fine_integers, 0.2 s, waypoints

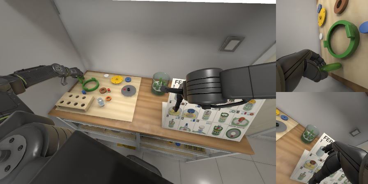R 402 -29 1106, 0 0 -100, 100 0 0, 81, tips 13 -10 103, 18 89 104, 3 90 105, -11 90 102, -24 88 86. L 452 705 944, 23 56 -79, -89 46 7, 15, tips 13 -26 104, 20 -54 105, 5 -52 105, -8 -34 51, -18 -33 47. Base. Head 24 49. Camera 124 34 1426, 59 26 -76, 41 -91 0
40189,-2879,110560,-22211,-22201,40,8060,1253,-1039,10328,1775,8902,10426,331,8964,10527,-1054,8994,10217,-2366,8787,8575,45167,70520,94444,-13090,22117,5264,1491,1264,-2593,10399,2023,-5438,10488,514,-5250,10457,-837,-3403,5127,-1763,-3340,4668,0,0,0,4194,8601

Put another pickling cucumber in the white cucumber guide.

40180,-2877,110566,-22216,-22206,39,8060,1252,-1034,10330,1776,8898,10428,330,8961,10529,-1056,8989,10218,-2367,8783,8577,45140,70487,95137,-13087,22120,5264,3,1348,-3027,10234,1998,-5200,10429,511,-5097,10410,-839,-3481,4960,-1808,-3326,4563,-4,12,4,4199,8600
